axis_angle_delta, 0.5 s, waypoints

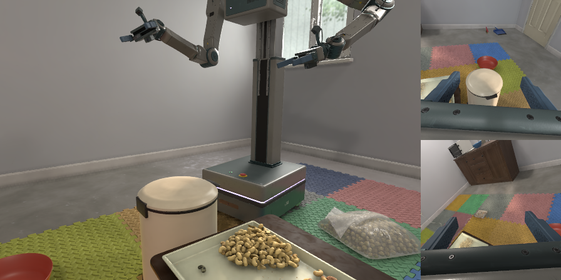R 730 -93 960, 82 49 -28, 40 -85 -34, 110. L 356 367 834, 80 -51 -32, -53 -85 2, 100. Camera 1281 846 725, -71 -68 -18, -69 72 0

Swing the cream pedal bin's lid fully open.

right position: -0.4 -3.8 -0.6; rotation: -0.90 -0.23 -0.37 4.1
left position: 3.5 -3.6 -1.1; rotation: -0.76 0.49 0.42 18.1; gripper: 3.6
